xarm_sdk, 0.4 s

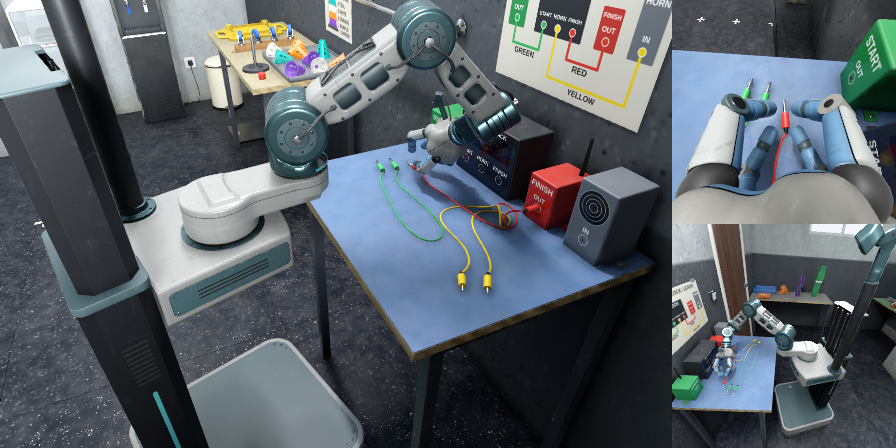R 618 22 60, 12 76 -64, 62 -56 -54, 34, tips 0 -27 158, 26 0 158, 0 26 158, -27 0 158. Base. Camera -185 -718 614, 47 66 -58, 80 -60 -4
arm.set_servo_cartesian([618.3, 22.4, 60.1, -139.8, -32.6, 23.7])
arm.set_gripper_position(179)
arm.move_thumb(0.0, -26.6, 157.8)
arm.move_index(26.2, 0.0, 157.9)
arm.move_middle(0.0, 26.3, 157.7)
arm.move_ring(-26.7, 0.0, 157.6)
base.move(0.0, 0.0, 0.0)

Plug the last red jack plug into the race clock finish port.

arm.set_servo_cartesian([624.6, 43.0, 34.9, -139.8, -32.5, 27.8])
arm.set_gripper_position(178)
arm.move_index(26.3, 0.0, 157.9)
arm.move_middle(0.0, 26.2, 157.7)
arm.move_ring(-27.5, 0.0, 157.6)
